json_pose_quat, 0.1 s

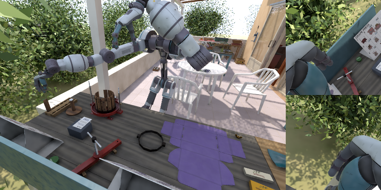R 1025 -470 216, 16 -2 -99, 39 -92 9, 22, tips 22 37 153, 30 79 155, 6 79 154. L 694 202 633, 0 0 -100, -100 0 0, 119, tips 21 14 152, 30 -130 154, 6 -130 154. Base. Camera 1194 773 743, -66 -57 -49, -67 74 4
{"right": {"position": [1.025, -0.470, 0.216], "rotation": [0.028, 0.976, 0.201, 0.078], "gripper": 0.022, "thumb": [0.022, 0.037, 0.153], "index": [0.030, 0.079, 0.155], "middle": [0.006, 0.079, 0.154]}, "left": {"position": [0.694, 0.202, 0.633], "rotation": [0.001, -0.707, 0.707, 0.001], "gripper": 0.119, "thumb": [0.021, 0.014, 0.152], "index": [0.030, -0.130, 0.154], "middle": [0.006, -0.130, 0.154]}, "base": [0.000, 0.000, 0.000]}

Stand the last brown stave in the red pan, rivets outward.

{"right": {"position": [1.024, -0.471, 0.217], "thumb": [0.021, 0.036, 0.153], "index": [0.030, 0.078, 0.155]}, "left": {"position": [0.693, 0.202, 0.634], "rotation": [0.000, -0.707, 0.707, 0.001]}, "base": [0.012, 0.026, -0.001]}
